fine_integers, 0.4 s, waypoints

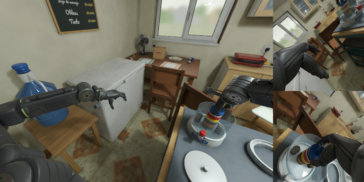R 632 -125 193, -1 0 -100, 97 -23 -1, 47, tips 12 8 104, 20 68 105, 5 68 105, -8 34 51, -17 33 46. L 457 351 159, 28 -12 -95, -87 39 -30, 72, tips 12 3 104, 20 -81 105, 5 -82 105, -9 -34 55, -18 -33 50. Base. Head 30 35. Camera 129 45 558, 71 40 -58, 50 -87 0
63242,-12498,19316,-24630,-19455,145,4685,1206,831,10437,2039,6762,10516,452,6790,10534,-785,3397,5134,-1736,3274,4634,45749,35079,15852,-16055,24730,-3859,7203,1216,318,10446,2048,-8122,10537,535,-8167,10529,-860,-3373,5533,-1773,-3287,5018,0,0,0,5203,6180

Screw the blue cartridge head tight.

63251,-12424,19243,-29855,-10066,102,3178,1393,3088,10118,1848,5280,10306,448,5360,10209,-841,3391,4857,-1732,3273,4456,45763,35072,15854,-16052,24730,-3869,7199,1222,309,10449,2044,-8141,10534,529,-8240,10528,-874,-3377,5451,-1818,-3287,5044,-12,-6,-4,5186,6186
